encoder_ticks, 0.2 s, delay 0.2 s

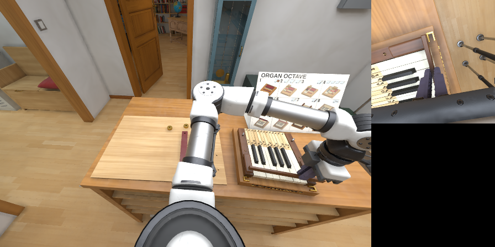R joints 0 101 84 113 78 91 -17, 475 -380 1009, 0 0 -100, -99 13 0, 7. Torso joints 666. Base. Camera 251 6 1459, 70 5 -71, 7 -100 0
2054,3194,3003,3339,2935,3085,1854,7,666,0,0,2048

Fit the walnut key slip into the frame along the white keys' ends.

2039,3190,2995,3372,2942,3063,1809,0,666,0,0,2048
